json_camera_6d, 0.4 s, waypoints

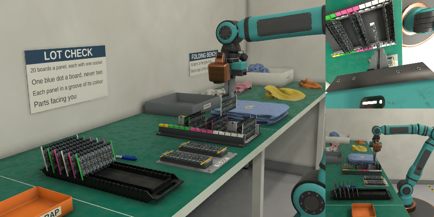R 245 -50 1349, 2 98 19, 84 9 -54, 4. Camera 407, -3 -98 -20
{"arm": {"position": [0.245, -0.050, 1.349], "rotation": [0.543, -0.173, 0.821, 0.839, 0.091, -0.536], "gripper": 0.004}}

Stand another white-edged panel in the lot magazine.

{"arm": {"position": [0.283, -0.005, 1.390], "rotation": [0.538, -0.181, 0.823, 0.843, 0.084, -0.532], "gripper": 0.000}}
